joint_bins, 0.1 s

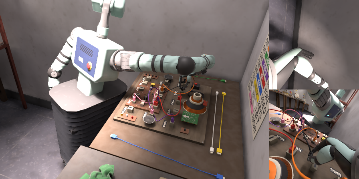R joints 90 98 -89 96 -90 126 37, 367 -423 885, -32 -17 -93, -48 88 0, 3, tips 14 29 105, 15 51 107, 5 38 53. L joints -29 14 -37 52 20 102 99, 53 303 536, 94 1 34, -27 -61 74, 81, tips 13 10 103, 18 -89 104, 3 -90 105. Torso joints 145. Base. Camera -593 -1050 1613, 56 61 -56, 76 -65 4

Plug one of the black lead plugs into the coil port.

128 128 128 127 128 128 127 0 129 127 129 128 129 129 128 128 128 128 128 128 128 128 128 128 255 128 128 128 128 128 128 128 128 128 128 128 128 128
